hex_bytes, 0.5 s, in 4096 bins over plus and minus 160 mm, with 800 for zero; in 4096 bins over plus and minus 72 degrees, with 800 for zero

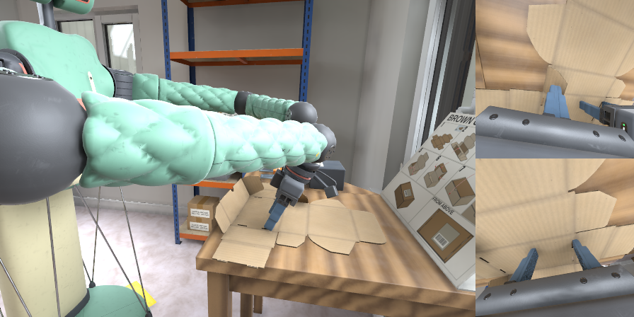R 86 292 586, -41 91 11, -25 0 -97, 69. L 170 264 705, -6 98 -21, -27 -22 -94, 0. Base. Camera 1110, 0 24 97, 100 -1 0

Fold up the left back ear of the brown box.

7FE8048008008008005D17F58AC9A37E77FE800FFF801801802
